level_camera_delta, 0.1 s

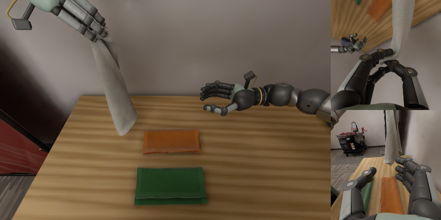R 141 354 354, -99 12 1, 1 -1 100, 44, tips 0 -32 145, 23 30 147, 0 30 147, -23 30 147. L -171 147 396, 55 78 28, -62 16 77, 1, tips 0 5 143, 23 6 142, 0 -13 148, -23 10 142. Base. Head 0 49. Camera 1444, 0 75 66, 100 0 0

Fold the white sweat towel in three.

R500500500500500500501t500500500i500500500m500500500r500500500 L500500500500500500499t500485492i500501499m500516494r500500500 B500500500 E500501
